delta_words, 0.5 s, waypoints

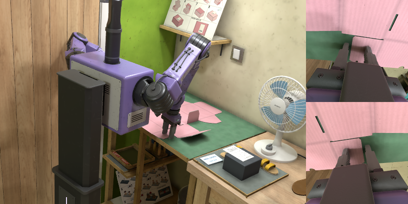R 159 847 1638, -5 100 6, 62 8 -78, 40. L -46 846 1896, 5 100 -6, 62 -8 -78, 40. Base. Camera 864, 4 38 92, 100 -10 0

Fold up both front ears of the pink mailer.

R left 7 down 2 away 10 tipnear 1 L right 7 down 3 near 9 tipaway 1 B500500500
